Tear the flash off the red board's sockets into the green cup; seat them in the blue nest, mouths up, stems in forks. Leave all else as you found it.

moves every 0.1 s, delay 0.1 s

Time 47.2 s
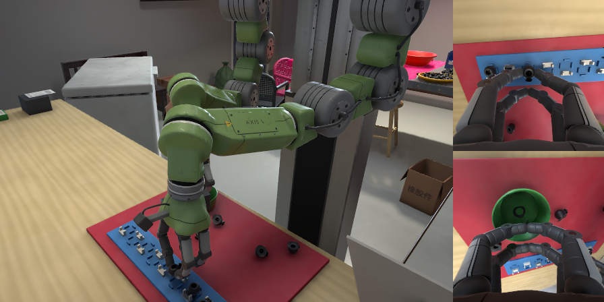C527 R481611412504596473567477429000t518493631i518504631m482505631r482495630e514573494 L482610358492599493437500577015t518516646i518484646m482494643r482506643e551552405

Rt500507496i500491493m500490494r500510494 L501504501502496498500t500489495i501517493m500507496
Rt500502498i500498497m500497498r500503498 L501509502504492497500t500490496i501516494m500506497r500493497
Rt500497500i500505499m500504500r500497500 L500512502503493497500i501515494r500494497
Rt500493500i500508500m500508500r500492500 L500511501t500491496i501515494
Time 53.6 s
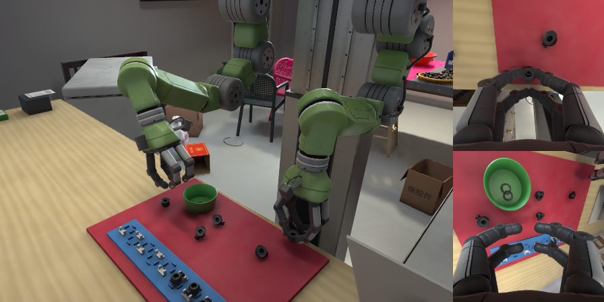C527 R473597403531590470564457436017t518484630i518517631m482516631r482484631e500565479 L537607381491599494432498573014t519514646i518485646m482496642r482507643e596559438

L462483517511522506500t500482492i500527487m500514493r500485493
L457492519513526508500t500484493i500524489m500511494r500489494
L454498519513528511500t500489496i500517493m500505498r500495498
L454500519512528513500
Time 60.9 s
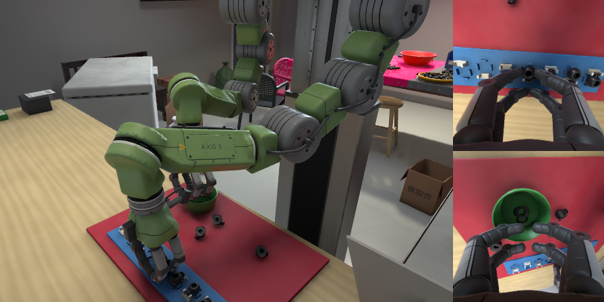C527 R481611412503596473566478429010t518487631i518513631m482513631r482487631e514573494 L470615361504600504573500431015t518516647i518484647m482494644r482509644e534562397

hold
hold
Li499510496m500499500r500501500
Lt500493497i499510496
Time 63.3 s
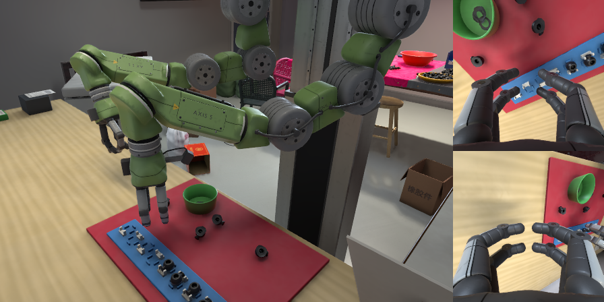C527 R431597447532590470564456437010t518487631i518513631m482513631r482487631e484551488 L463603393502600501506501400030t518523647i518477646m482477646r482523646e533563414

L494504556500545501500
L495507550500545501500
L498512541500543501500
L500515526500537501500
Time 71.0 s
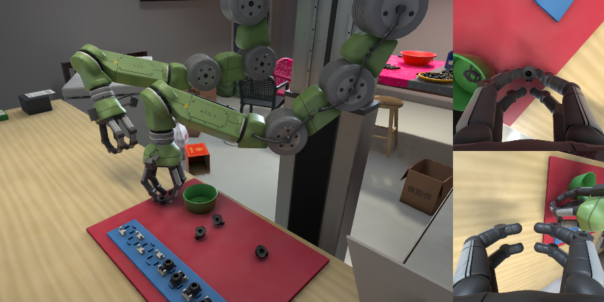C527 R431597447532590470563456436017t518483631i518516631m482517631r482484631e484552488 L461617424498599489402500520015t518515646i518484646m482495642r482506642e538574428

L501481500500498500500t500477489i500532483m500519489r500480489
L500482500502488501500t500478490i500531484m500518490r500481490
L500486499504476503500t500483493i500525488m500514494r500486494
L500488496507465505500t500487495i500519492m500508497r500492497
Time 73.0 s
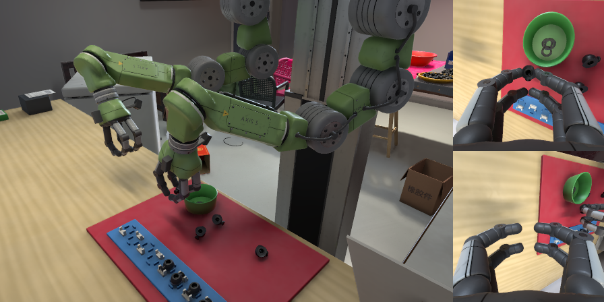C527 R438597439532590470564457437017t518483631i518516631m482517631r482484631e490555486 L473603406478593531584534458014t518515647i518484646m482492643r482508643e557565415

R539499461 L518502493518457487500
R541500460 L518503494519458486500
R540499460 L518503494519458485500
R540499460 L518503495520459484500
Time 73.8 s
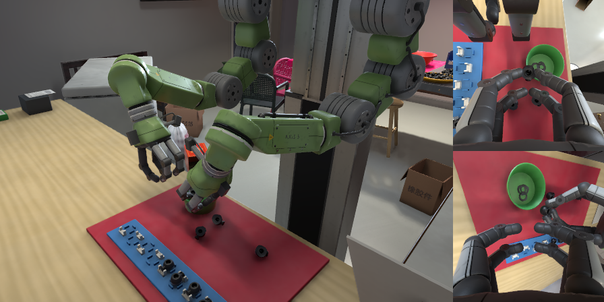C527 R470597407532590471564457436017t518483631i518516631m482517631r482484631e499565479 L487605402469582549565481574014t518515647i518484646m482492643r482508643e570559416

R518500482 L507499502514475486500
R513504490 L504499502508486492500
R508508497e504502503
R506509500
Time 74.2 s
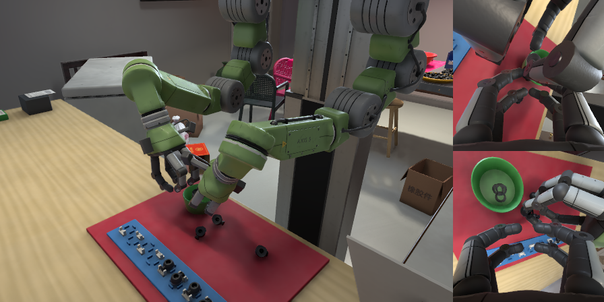C527 R478598400532590471564457437017t518483631i518516631m482517631r482484631e501566478 L490605402467578553535459584014t518515647i518484646m482492643r482508643e571557417

R505507501
R504504501 L500500500500500500500
L500499500
hold
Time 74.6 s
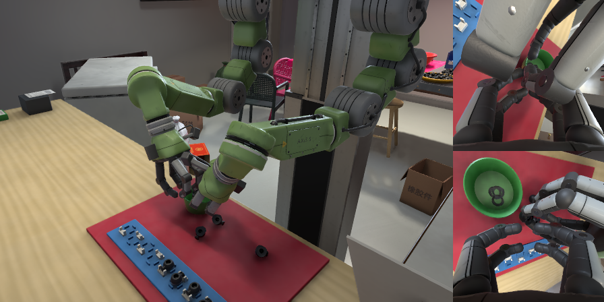C527 R479601400532590470564456437017t518483631i518516631m482517631r482484631e502567478 L489605402467578553535459584014t518515647i518484646m482492643r482508643e571557416

hold
hold
hold
L500499502
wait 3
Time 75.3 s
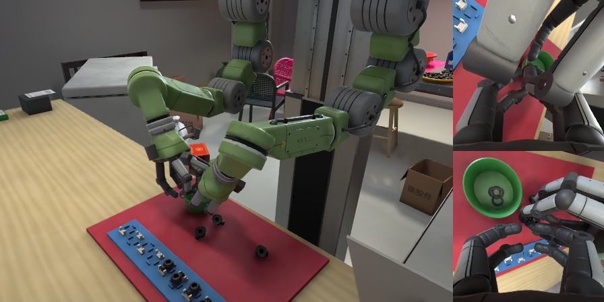C527 R479601400532590470564456437017t518483631i518516631m482517631r482484631e502567478 L489604402467578553535459584014t518515647i518484646m482492643r482508643e571557417

R500501501t500506500i500494500m500494500r500505500
R499502502
R500502501t500506500r500505500
Rt500504499i500494499m500494499r500505499
R503501500t500503500i500494500m500494500r500505500
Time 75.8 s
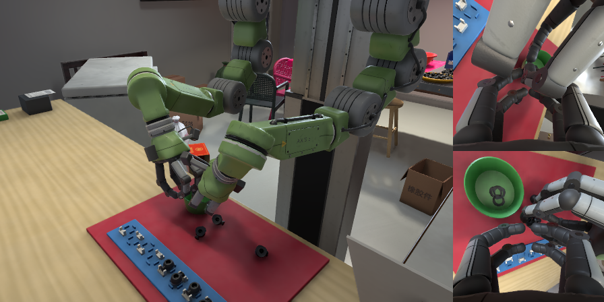C527 R479602400532590470564456437006t518489631i518511631m482511631r482488631e502567479 L489604402467578553535459584014t518515647i518484646m482492643r482508643e571557417

R504502500t500503500m500494500r500505500
Rt500503500i500496500m500495500r500505500
Rt500500499i500497498m500497498r500502498
Rt500502498i500495496m500495496r500505497
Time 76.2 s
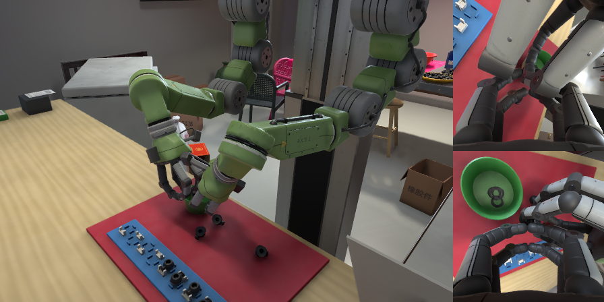C527 R480603400532590470564456437000t518492631i518506631m482506632r482493631e502568479 L489605402467578553535459584014t518514647i518484646m482492643r482508643e571557417

Rt500503498i500493496m500494496r500506496
Ri500494497
R503499499
R505498498t500504498i500493496m500494496r500506497
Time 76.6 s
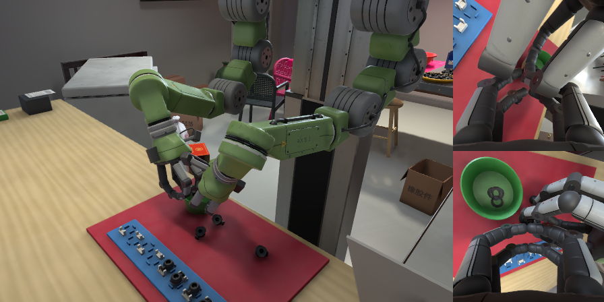C527 R480603400532590470564456437000t518492630i518505631m482505630r482493630e502568479 L489605402467578553535459584014t518514647i518484646m482492643r482508643e571557417

R505496497499500500500m500493496r500507497
R505494496498501498500t500505497i500492495m500492495r500508496
R504491495496503494500t500506496m500491495
R500489496494504492500t500507496i500492495r500509495
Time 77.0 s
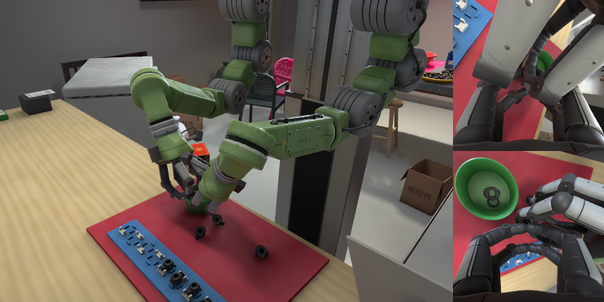C527 R482601398534589469562454437000t518492631i518504630m482505630r482494630e502568478 L489604402467578553535459584014t518514646i518484647m482492643r482508643e571557417

R492489499495503494500i500491494m500490494r500510494
R488491503498501498500t500508495i500490493m500489493 L502500499
R493496510501501503500i500489493m500488493r500511493 L507500493
R501503517503501508500t500509494i500488492m500487492r500512492e504499505 L511499484500499500500e500505496
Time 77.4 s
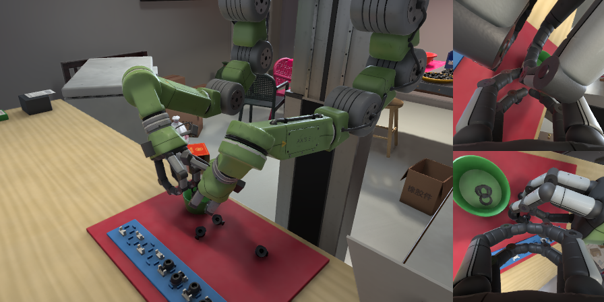C527 R478597398538585463557447437000t518492631i518504630m482505630r482494630e501568479 L490605402467578553535459584014t518514646i518484647m482492643r482508643e571557416

R507511525504502512500r500513492e520504522 L508498474497494495500e495502492
R509516530504503514500 L501497467494487488500e488495488
R509521526505503515500 L487496466491480483500e479490485
R506526518506502515500e511505513 L474497468489475481500e471490484
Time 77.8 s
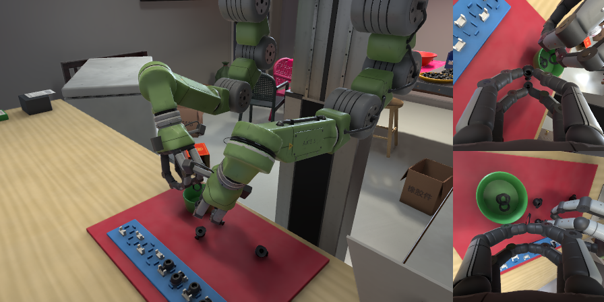C527 R480602408521592467563461433000t518492631i518504630m482505630r482494630e510570490 L492604390470584544519460589014t518514646i518484647m482492643r482508643e567555412

R503522509505502513500e507502507 L463498470487473481500e465487486
R502516503503502510500 L459499473486471483500
R502508501501501506500 L461503479484470486500
L467507484483470488500
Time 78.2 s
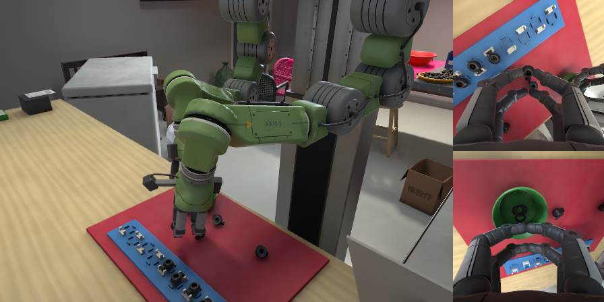C527 R481611412505596473566477429000t518492631i518504630m482505630r482494630e514572494 L477604376482597519474477594014t518514646i518484647m482492643r482508643e551550406

R501499501 L478511491485474491500
L487513497488480495500
L495510501492489498500
L499504501
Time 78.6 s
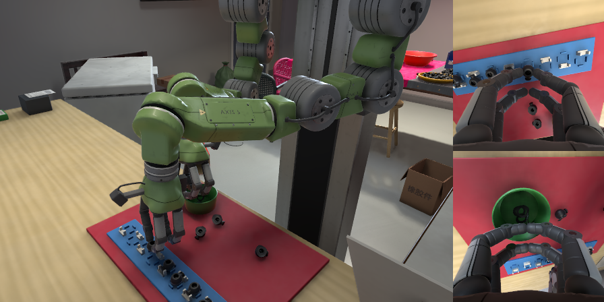C527 R481611412504596473567477429000t518492631i518504630m482505630r482494630e514572494 L468609372491600496442499582014t518514646i518484647m482492643r482508643e544550408

L501500501499499500500
hold
hold
R501500501t500507495i500491494m500490494r500510494 L500505502501493499500
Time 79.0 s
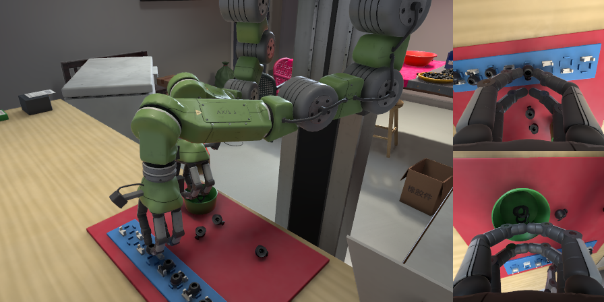C527 R481611412504596473567477429000t518492631i518504630m482505630r482494630e514572494 L468610372492599494441500581014t518514646i518484647m482492643r482508643e544550408

Rt500503498i500497498m500496498r500504498 L500510503503488497500
Rt500499500i500501500m500501500r500499500 L500511502503491497500
Rt500498500 L501510501
Rt500497500i500502500m500502500r500498500 L501508501
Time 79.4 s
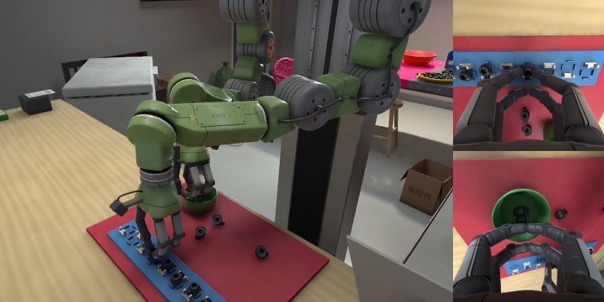C527 R481611412504596473567477429000t518492631i518504630m482506631r482493631e514572494 L468614373496600496432500573014t518514646i518484647m482492643r482508643e541549407

Rt500495500i500508500m500506500r500496500 L501505501
Rt500497500i500508500m500506500r500495500
hold
hold
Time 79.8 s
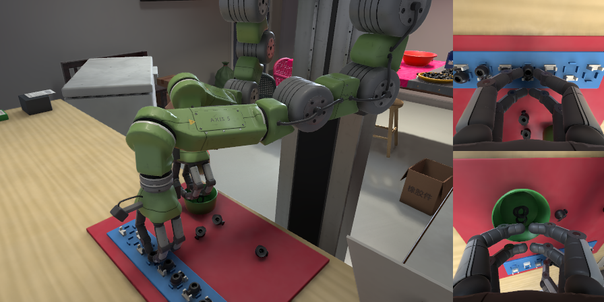C527 R481611412504596473567477429008t518487631i518511630m482511631r482489630e514572494 L468615373496600496432500573014t518514646i518484646m482492643r482508643e541550407

hold
hold
hold
R501495500 Lt500497499i500505499
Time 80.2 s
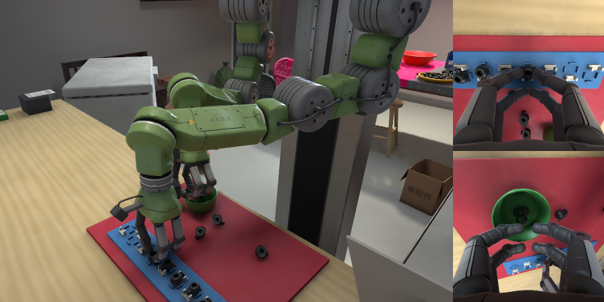C527 R481611412504596473567477429010t518487631i518513630m482513631r482487631e514572494 L468615373496600496432500573014t518514646i518484646m482492643r482508643e541550407

R500489500 Lt500499500i500501500
R499480499 Lt500501500i500499500m500499500r500501500
R497475497500500499500 Lt500502500i500498500m500498500r500502500
R490473490499498493500 Lt500503500i500498500m500497500r500503500
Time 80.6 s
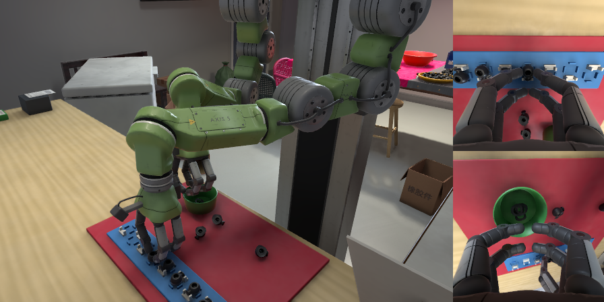C527 R481605411504596473566477429010t518487631i518513630m482513631r482487631e512570492 L468615373496600496432500573016t518515647i518483647m482492643r482509643e541550407

R483476484498495486500 Lt500503500i500497500m500496500r500504500
R480484483497493482500 L501500500t500507500i500493500m500491502r500509502
R483494486497494483500 L501498500i500493500m500490502r500510502
R490499493498496489500 L501493500i500495500m500491502r500509502
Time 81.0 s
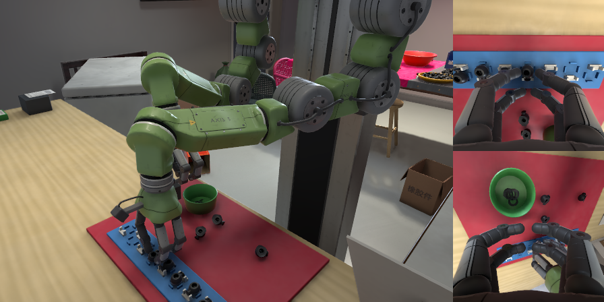C527 R475597405525592471565462435010t518487631i518513630m482513631r482487631e502565480 L468616373496600496432500573025t518520646i518479646m482486644r482515644e541550407

R498499498 L502488501m500494502r500506502
R502499501499500500500 L508480502i500499500
L517473502i500502500m500498501r500502501
L535475501501506499500
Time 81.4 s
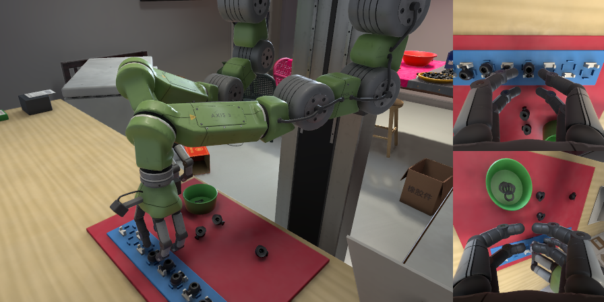C527 R473597404532590470564456437010t518487631i518513630m482513631r482487631e500564479 L470609373495600496432500573032t518523646i518475646m482478646r482522647e544547408

L551483502503513498500m500499500e537504508
L561492501504519497500
R501499500 L565496500505523497500
L566500500506525497500
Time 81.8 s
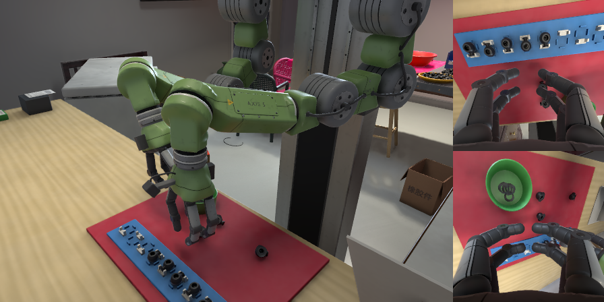C527 R473597404532590470564456437010t518487631i518513630m482513631r482487631e500564479 L491603374497600500448498586030t518523646i518477646m482477647r482522647e562549413

L564502501506526498500
L559506500506526498500
L550510499506525498500
L534516498506521499500
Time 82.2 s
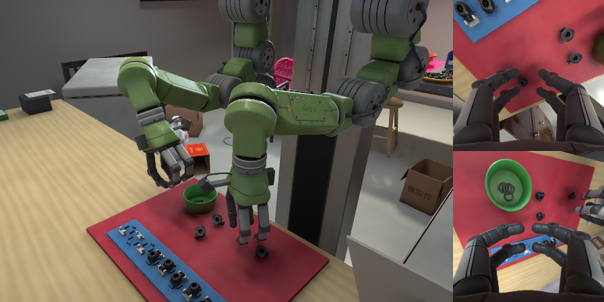C527 R473597404532590470564456437010t518487631i518513630m482513631r482487631e500564479 L517604374500600509483491598030t518523646i518477646m482477647r482523647e575553419

L519518499505517499500
L508512500502510499500
L503504500
L501500501500500500500
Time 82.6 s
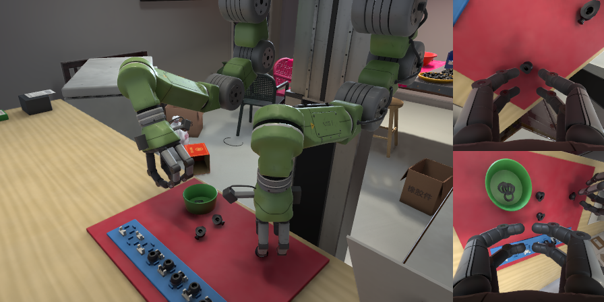C527 R473597404532590470564457437010t518487631i518513630m482513631r482487631e500564479 L524610373503599514503486599030t518523646i518477646m482477647r482523647e576555419

hold
L501500501t500503500i500497500m500497500r500503500
L501502500t500504500i500496500m500496500r500504500
L500504500r500504500
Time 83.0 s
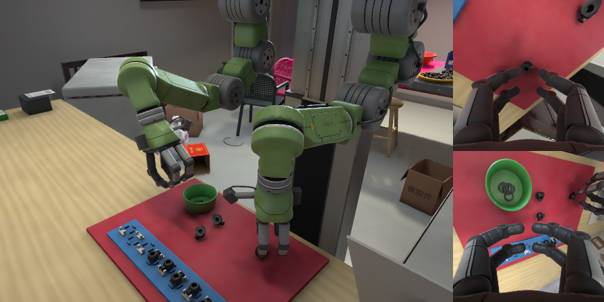C527 R473597404532590470564457437010t518487631i518513630m482513631r482487631e500564479 L524610373503599514503486599032t518524646i518476646m482476647r482524647e576555419

Re500499500 L500507501e499509499
Re500498500 L500509501e499512499
L501510501
L501511500
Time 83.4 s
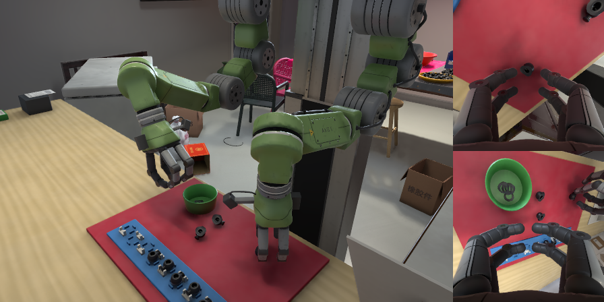C527 R473597404532590470564457437010t518487631i518513630m482513631r482487631e500564479 L524614373503599514503486599038t518527647i518473646m482473647r482527647e576559419

L501510501
L500506501
hold
hold
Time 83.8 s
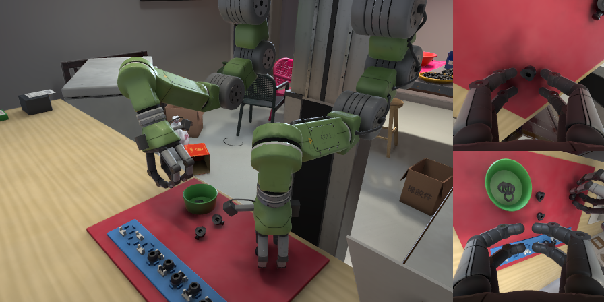C527 R473597404532590470564457437010t518487631i518513630m482513631r482487631e500564479 L524617373503599514503486599038t518527647i518473646m482473647r482527647e576560419

hold
Lt500497500i500502500m500503500r500497500
L500500502t500492500i500508500m500508500r500491500
L500500503t500488500i500511500m500512500r500488500
L501500504t500490500i500511500m500511500r500489500
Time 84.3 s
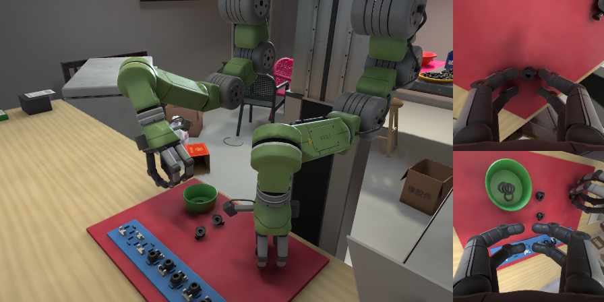C527 R473597404532590470564457437010t518487631i518513630m482513631r482487631e500564479 L524617374503599514503486599025t518520647i518479646m482479647r482520647e577560419

L501500503t500497499i500505499m500505498r500495498
L500500503t500494498i500509497m500509497r500491497
Lt500491496i500513495m500511495r500488495
Lr500490496
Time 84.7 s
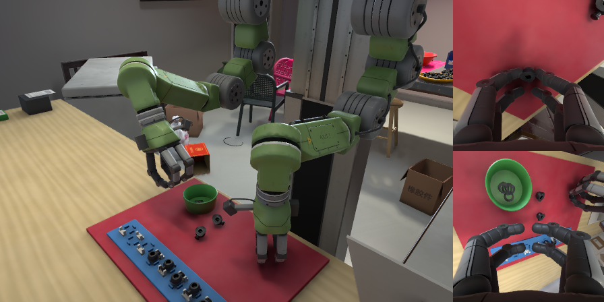C527 R473597404532590470564457437010t518487631i518513630m482513631r482487631e500564479 L524618375503599514503486599017t518516646i518483646m482490644r482510644e577560420

Lt500491496i500513495m500507497r500493497
L501499501499500499500t500491497m500504499
L500498502492500493500
L498496503485500486500
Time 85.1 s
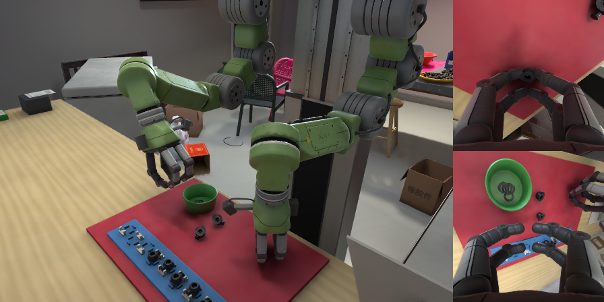C527 R473597404532590470564457437010t518487631i518513630m482513631r482487631e500564479 L524617375507599510502490600016t518516646i518483646m482493643r482506643e577560420

L497496504482500483500
L497498504483500484500
L498500503489500490500
hold
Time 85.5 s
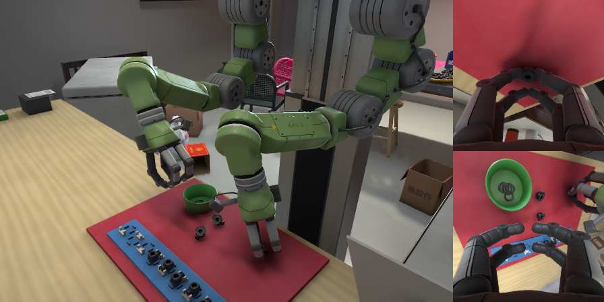C527 R473597404532590470564457437010t518487631i518513630m482513631r482487631e500564479 L523617375528595488502512599016t518516646i518483646m482493643r482506643e573560420

L501500501499500500500
hold
hold
hold
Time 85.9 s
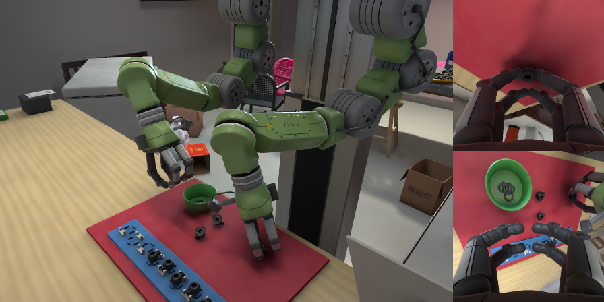C527 R473597404532590470564457437010t518487631i518513630m482513631r482487631e500564479 L523617375528595487502513599016t518515646i518483646m482493643r482506643e573560421

Lt500495498i500507498m500502499r500498499
Lt500501500i500501500m500501500r500499500
Li500499500m500499500r500501500
Lt500502500i500499500m500498500r500502500
Lt500503500i500498499m500497500r500503500
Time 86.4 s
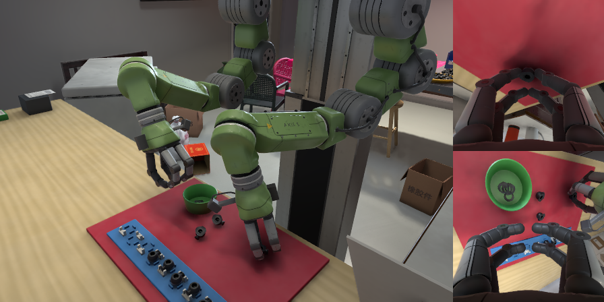C527 R473597404532590470564457437010t518487631i518513630m482513631r482487631e500564479 L523617375528595487502513599019t518516646i518481647m482492643r482508643e573560421

Lt500504500i500498499m500497500r500503500
Lt500508501i500494500m500490502r500510502
L501499500501501501500t500508501i500495501m500489503r500511503
L503501500505502510500t500509501i500498501m500489503r500511503
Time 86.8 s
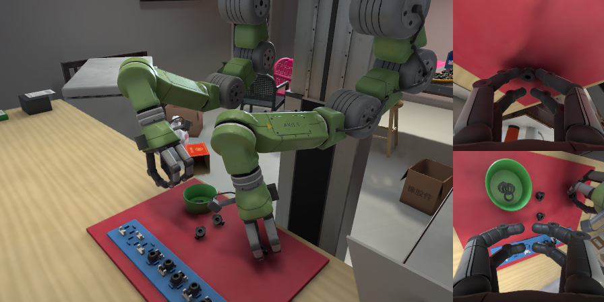C527 R473597404532590470564457437010t518487631i518513630m482513631r482487631e500564479 L523616375527595487503513599028t518521646i518477646m482485645r482515645e573560421

L505502499508504520500
L506502498510505526500t500505501m500496501r500504501
L505501498509505525500t500501501
L503501499505503516500t500497500
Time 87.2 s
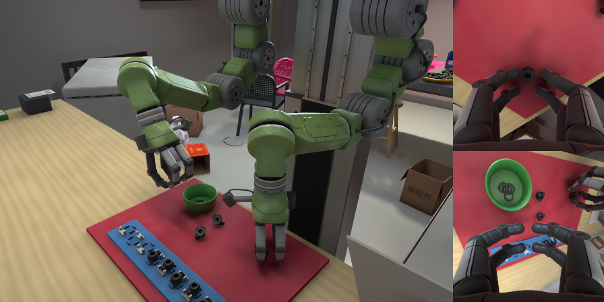C527 R473597404532590470564456437010t518487631i518513630m482513631r482487631e500564479 L524618375495600499507501600035t518527647i518477647m482478647r482522646e584563427

L501502500t500496500m500499500r500501500
L499502500500500501500
Lt500498500
L500501501
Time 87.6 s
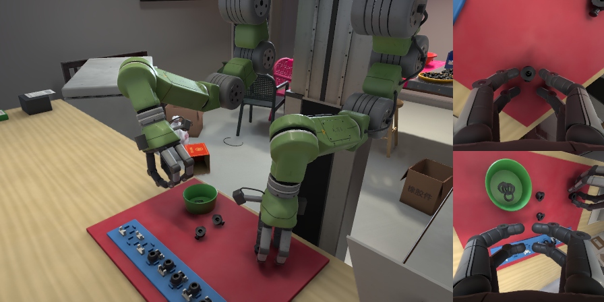C527 R473597404532590470564456437010t518487631i518513630m482513631r482487631e500564479 L524618374489599501508500600031t518523647i518477647m482478646r482523646e585564428

Lm500498501
hold
Lm500497501r500501501
hold
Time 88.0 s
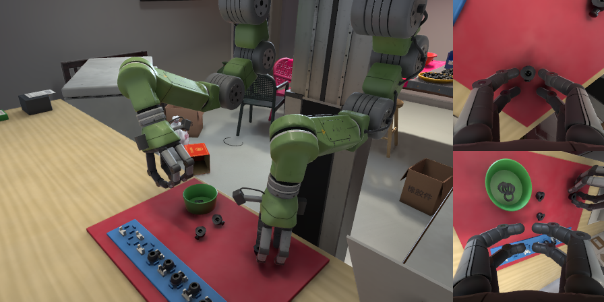C527 R473597404532590470564457437010t518487631i518513630m482513631r482487631e500564479 L524618375489599501508500600030t518523647i518477647m482478646r482522646e585564428

Rt500497500i500503500m500503500r500497500 Lt500496500i500504500m500502501r500498501
Rt500496500i500504500m500504500r500496500 L500501501t500494500i500505500m500504500r500496500
R500499501500501500500 L499500501500501500500i500506500m500505500r500495500
L499501501t500494500i500506500m500506500r500494500
Li500505500m500506500r500494500
Lt500499500i500501500r500495500
